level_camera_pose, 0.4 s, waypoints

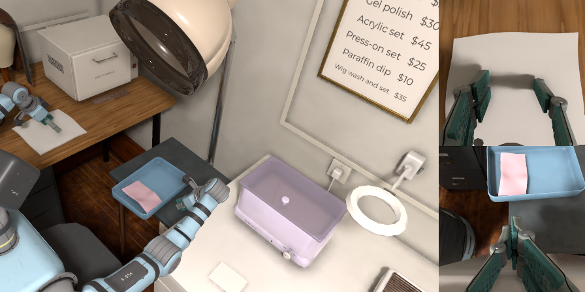R 5 1003 808, -43 82 38, 66 0 75, 0. L -525 972 1127, 25 88 41, 76 8 -64, 61. Camera 1780, 9 66 75, 99 -14 0
R501751452457582538566500575000 L369743532525588541576508436061

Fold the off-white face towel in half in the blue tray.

L369744532525588541576509436060
